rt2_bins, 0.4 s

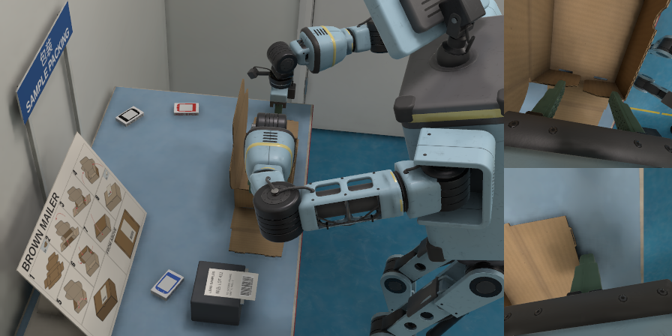R 519 -291 12, 0 0 -100, 18 -98 0, 0. L 445 85 80, 0 -1 -100, -99 -16 0, 70. Base. Camera 122 1396 1435, 19 -70 -69, -95 -30 3

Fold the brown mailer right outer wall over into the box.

0 127 133 135 169 137 128 255 128 128 128 128 128 128 89 128 128 128
